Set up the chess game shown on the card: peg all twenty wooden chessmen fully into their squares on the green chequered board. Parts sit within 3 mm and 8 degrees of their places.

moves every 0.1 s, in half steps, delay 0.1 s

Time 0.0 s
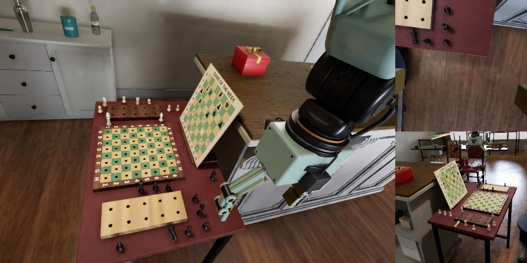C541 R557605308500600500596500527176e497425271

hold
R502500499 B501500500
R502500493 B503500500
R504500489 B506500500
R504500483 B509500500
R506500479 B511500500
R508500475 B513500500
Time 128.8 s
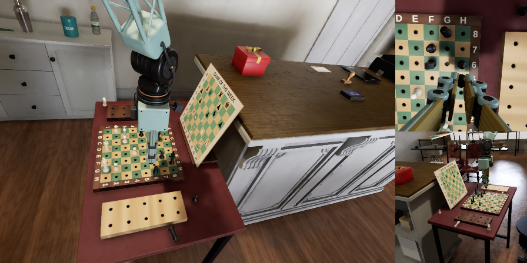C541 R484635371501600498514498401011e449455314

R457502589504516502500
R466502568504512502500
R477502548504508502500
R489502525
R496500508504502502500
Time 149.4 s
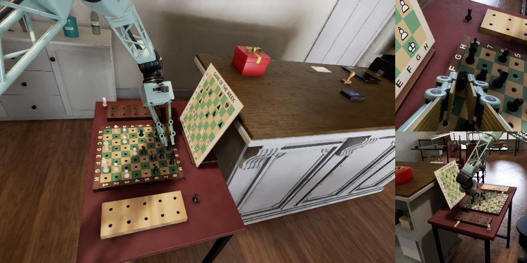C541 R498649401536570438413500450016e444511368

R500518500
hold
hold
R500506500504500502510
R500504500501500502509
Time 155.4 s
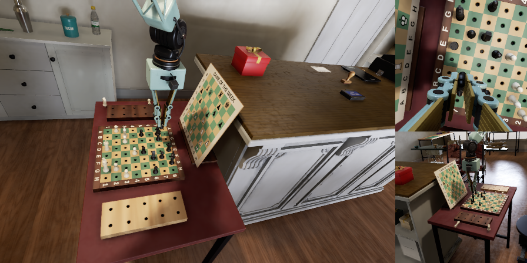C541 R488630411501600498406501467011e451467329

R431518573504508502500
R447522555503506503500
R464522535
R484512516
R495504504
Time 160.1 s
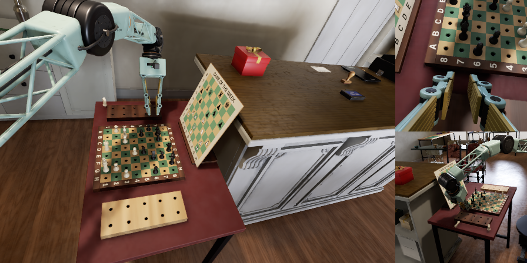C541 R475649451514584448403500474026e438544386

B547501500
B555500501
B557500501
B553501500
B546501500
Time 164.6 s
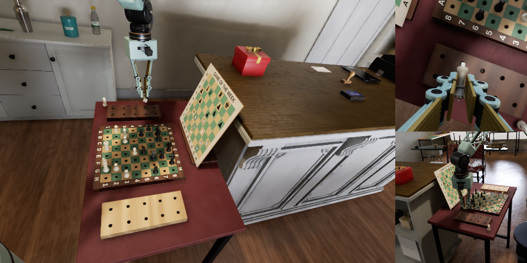C541 R460633460508599490413502451014e427474381

R494500427528482524500
R495498431524484522500
R494498440520486520500
R495500447517486520500
R493502448517484520500
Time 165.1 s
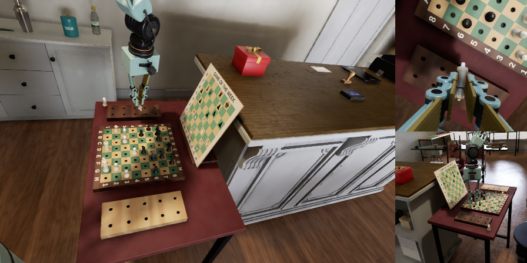C541 R458633440489598516422501437014e437458358

R494500450517484520500
R493500448517486520500
R493500445517486520500
R494500443518484521500
R494500437519482526500
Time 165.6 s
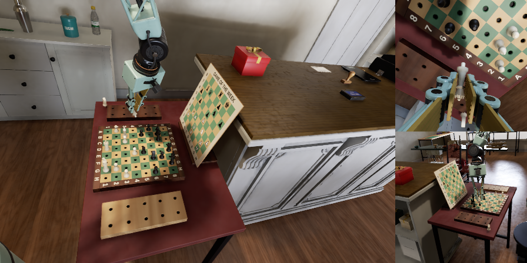C541 R456633426471591529431501428014e448455348

R493500433519480529500
R492500428520480530500
R491502427520478533500
R491502427518478534500
R491504427515478534500
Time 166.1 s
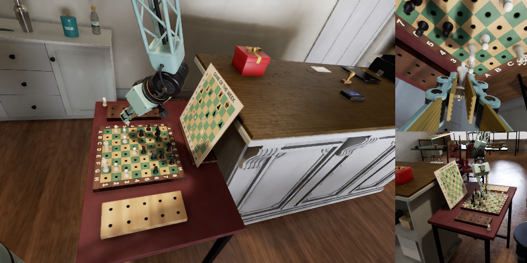C541 R454632407446575538444502417014e469462341

R491510427515478534500
R492516428514480532500
R494520443510482528500
R494518458507486520500
R495514478502490512500
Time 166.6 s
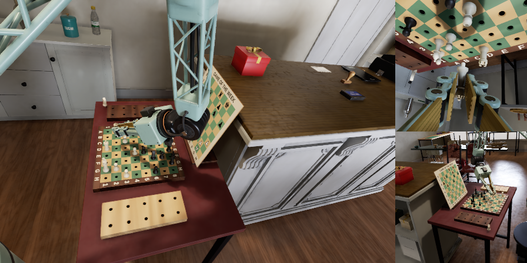C541 R452635390424553537456501410014e492478339

hold
R500502500
hold
hold
hold
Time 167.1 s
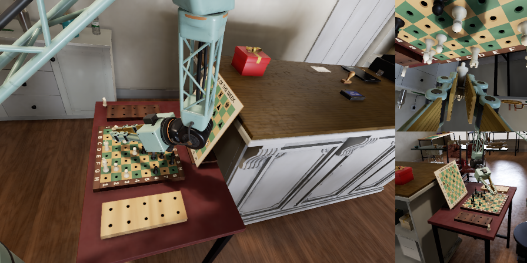C541 R452637388421551535459500409014e493480340

R502516499
R502534499
R500550500
R500554500
R500546500
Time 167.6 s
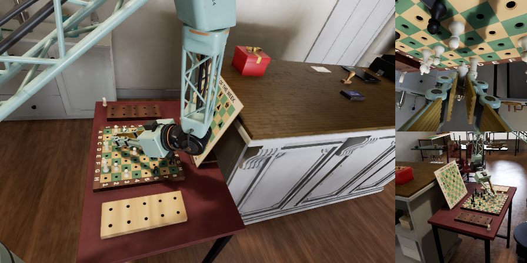C541 R452644388421550535460500409014e497486343

R502532499
R499524498
R500522500
R500514500
hold
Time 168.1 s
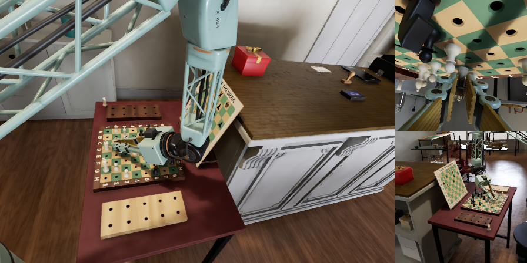C541 R452651388420549536459500409015e502493346

hold
R500506500499500496510
R500502500499500496509
hold
R498496501
R498478501
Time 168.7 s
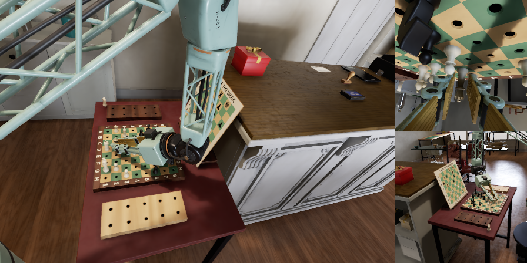C541 R452651388421550536459500409024e502493345

R500458500499500498500
R500438500
R498432501497498500500
R493446501494496500500
R488468505489496499500
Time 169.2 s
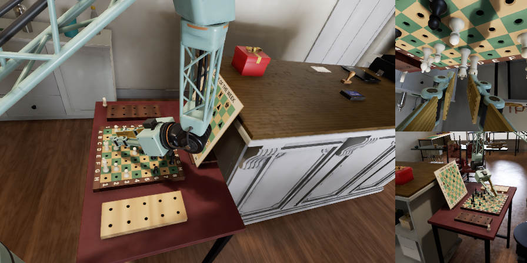C541 R452640388422552535459500409024e494482341

R484486509483494499500
R478494511479492497505
R476500515476490494500
R477500516474492491500
R477500519473492486500
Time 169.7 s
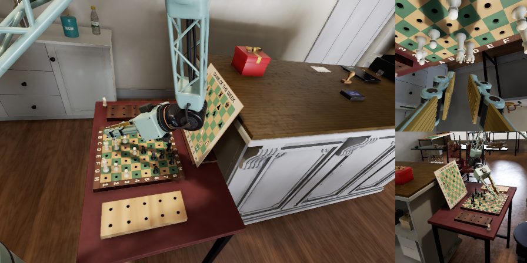C541 R447635391422560519465485408029e480473347

R477500522473492483500
R479500531470494480500
R480502535471496478500
R481502542474498472500
R480500551477500470500
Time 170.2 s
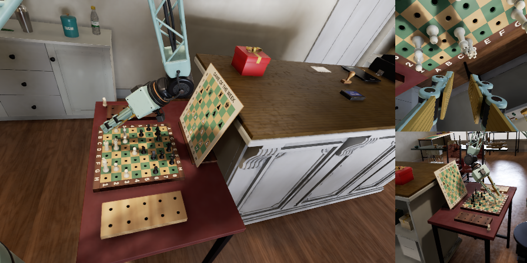C541 R441635398433574497465466413029e461468357

R482498559480502467500
R481502568483504467500
R478502576486506465500
R473502583490506464500
R468502592498508463500
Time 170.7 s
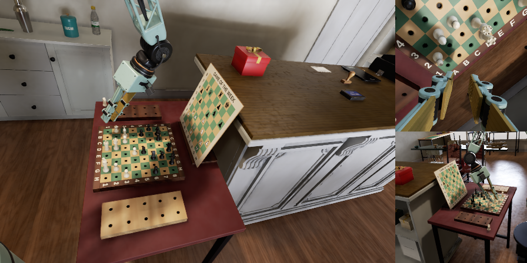C541 R437636413455588485454462420029e443465365

R463504599500510463500
R457506601504512465500
R454508601510512468500
R450512596514510473500
R446514595515510477500
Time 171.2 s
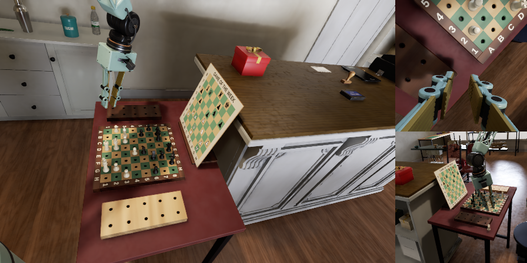C541 R427637439483597486438478425029e421466375

R444520589517510480500
R446522579517510483500
R456522560515508490500
R471522540512504495500
R489514517509502498500
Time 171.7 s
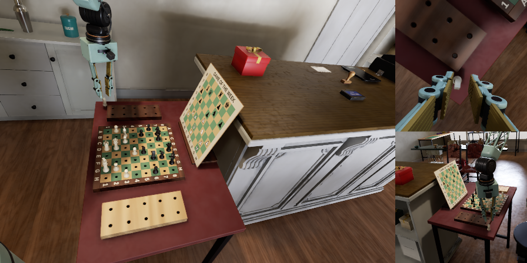C541 R413641461499600497430497429029e406471383

hold
R502502499
hold
hold
hold
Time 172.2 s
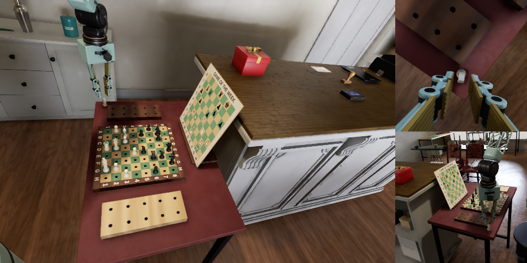C541 R412643463500600500429500430029e404472383

R502500499
hold
hold
hold
R500512500500498500500
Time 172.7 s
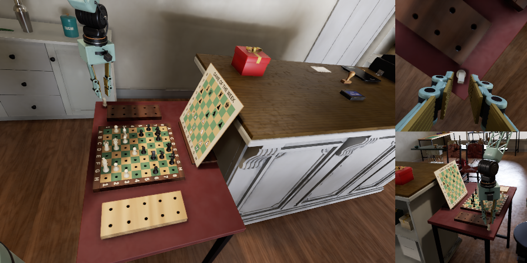C541 R412643463500600500429500430029e404472383

R500526500500496500494
R500536500500496500500
R500536500
R500530500
R500524500
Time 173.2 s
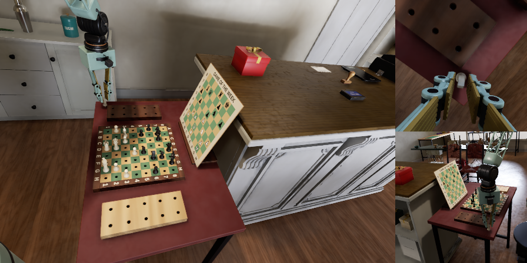C541 R412651463500600500431500428023e405476387

R500512500
hold
hold
R500500500500500500487
hold
hold
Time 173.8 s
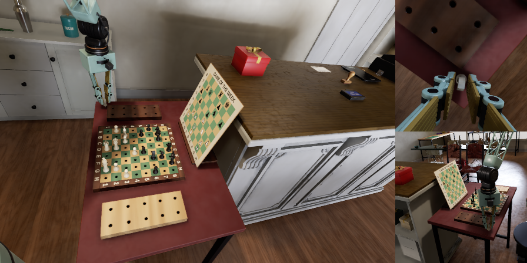C541 R412653463500600500431500428022e405477388

hold
hold
hold
R500500500500500500497
hold
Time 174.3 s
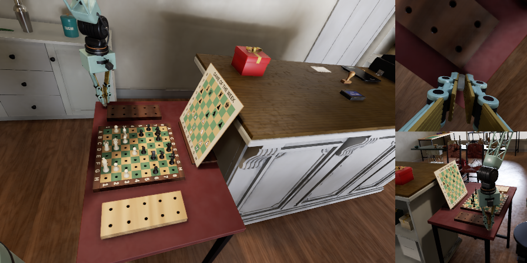C541 R412653463500600500431500428011e405477388

hold
R502478499500498500496
R503456495500496500500
R510430478500484500500
R520420462500468500500
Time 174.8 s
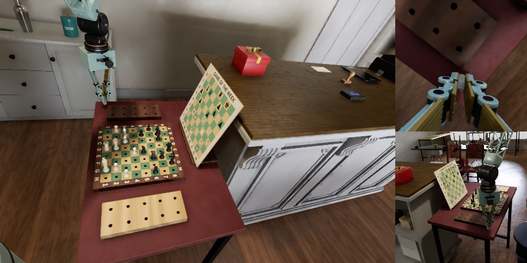C541 R412647462500600501433501426010e405471383

R534426440497450500500
R544446424497436500500
R548470418497430500500
R549482415496428498500
R548492418496428498500
